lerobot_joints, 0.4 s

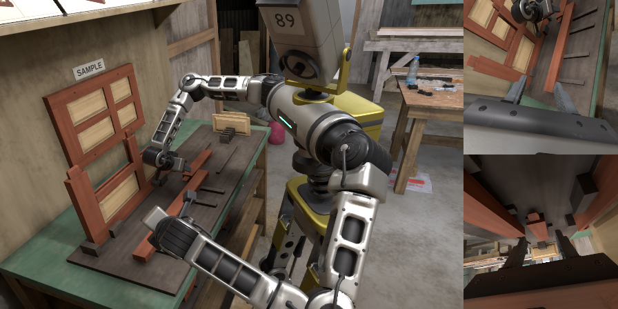R joints 92 39 -128 87 -92 100 -7, 380 -368 906, -42 -60 -68, 81 -58 0, 56. L joints 40 40 -41 105 -90 58 -99, 475 54 1024, 22 -84 -50, -57 31 -76, 54. Torso joints 467. Base. Camera 423 644 1548, -21 -83 -51, -96 27 -5
{"right_j1.pos": 92.2, "right_j2.pos": 39.0, "right_j3.pos": -127.8, "right_j4.pos": 86.8, "right_j5.pos": -92.1, "right_j6.pos": 100.4, "right_j7.pos": -7.1, "right_grip.pos": 51, "left_j1.pos": 40.3, "left_j2.pos": 39.9, "left_j3.pos": -40.5, "left_j4.pos": 104.5, "left_j5.pos": -90.2, "left_j6.pos": 57.8, "left_j7.pos": -98.9, "left_grip.pos": 49, "t1.pos": 466.6, "forward.pos": 0.0, "left.pos": 0.0, "turn_left.pos": 0.0}

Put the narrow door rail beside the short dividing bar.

{"right_j1.pos": 91.6, "right_j2.pos": 38.8, "right_j3.pos": -128.0, "right_j4.pos": 86.5, "right_j5.pos": -92.5, "right_j6.pos": 99.8, "right_j7.pos": -7.0, "right_grip.pos": 51, "left_j1.pos": 40.3, "left_j2.pos": 39.9, "left_j3.pos": -40.5, "left_j4.pos": 104.5, "left_j5.pos": -90.1, "left_j6.pos": 57.8, "left_j7.pos": -98.9, "left_grip.pos": 49, "t1.pos": 466.6, "forward.pos": -0.2, "left.pos": -0.1, "turn_left.pos": 0.0}
